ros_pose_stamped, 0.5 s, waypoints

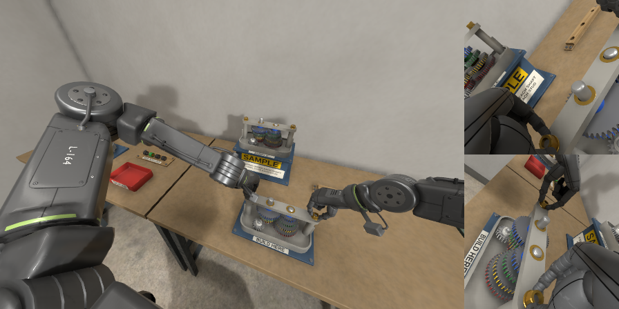R 466 -100 144, 0 -1 -100, 31 95 0, 4, tips 12 27 104, 14 50 105, 5 37 59, -8 34 53, -17 33 48. L 462 107 144, 0 0 -100, -95 31 0, 3, tips 12 -29 104, 15 -52 105, 5 -37 60, -8 -34 53, -18 -33 48. Base. Camera 133 34 576, 73 30 -62, 39 -92 0
right_pose: {position: {x: 0.4664, y: -0.0998, z: 0.1438}, orientation: {x: 0.157, y: 0.988, z: -0.002, w: 0.002}}
right_gripper: {position: 0.0036}
right_thumb: {thumb_x: 0.0116, thumb_y: 0.0271, thumb_z: 0.1039}
right_index: {index_x: 0.0141, index_y: 0.0501, index_z: 0.1050}
right_middle: {middle_x: 0.0052, middle_y: 0.0366, middle_z: 0.0591}
right_ring: {ring_x: -0.0083, ring_y: 0.0336, ring_z: 0.0526}
right_little: {little_x: -0.0175, little_y: 0.0331, little_z: 0.0478}
left_pose: {position: {x: 0.4620, y: 0.1070, z: 0.1442}, orientation: {x: -0.589, y: 0.808, z: 0.002, w: 0.001}}
left_gripper: {position: 0.0029}
left_thumb: {thumb_x: 0.0119, thumb_y: -0.0286, thumb_z: 0.1036}
left_index: {index_x: 0.0152, index_y: -0.0517, index_z: 0.1050}
left_middle: {middle_x: 0.0053, middle_y: -0.0366, middle_z: 0.0596}
left_ring: {ring_x: -0.0082, ring_y: -0.0335, ring_z: 0.0531}
left_little: {little_x: -0.0177, little_y: -0.0329, little_z: 0.0480}
base: {forward: 0.0000, left: 0.0000, turn_left: 0.000}

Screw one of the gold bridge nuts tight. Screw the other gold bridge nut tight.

right_pose: {position: {x: 0.4660, y: -0.0996, z: 0.1446}, orientation: {x: 0.403, y: 0.915, z: -0.002, w: 0.000}}
right_gripper: {position: 0.0000}
right_thumb: {thumb_x: 0.0176, thumb_y: 0.0582, thumb_z: 0.0879}
right_index: {index_x: 0.0192, index_y: 0.0200, index_z: 0.0880}
right_middle: {middle_x: 0.0053, middle_y: 0.0366, middle_z: 0.0548}
right_ring: {ring_x: -0.0083, ring_y: 0.0335, ring_z: 0.0497}
right_little: {little_x: -0.0175, little_y: 0.0331, little_z: 0.0444}
left_pose: {position: {x: 0.4632, y: 0.1078, z: 0.1443}, orientation: {x: -0.363, y: 0.932, z: -0.001, w: 0.000}}
left_gripper: {position: 0.0000}
left_thumb: {thumb_x: 0.0169, thumb_y: -0.0575, thumb_z: 0.0887}
left_index: {index_x: 0.0189, index_y: -0.0220, index_z: 0.0889}
left_middle: {middle_x: 0.0054, middle_y: -0.0367, middle_z: 0.0550}
left_ring: {ring_x: -0.0082, ring_y: -0.0336, ring_z: 0.0494}
left_little: {little_x: -0.0174, little_y: -0.0334, little_z: 0.0448}
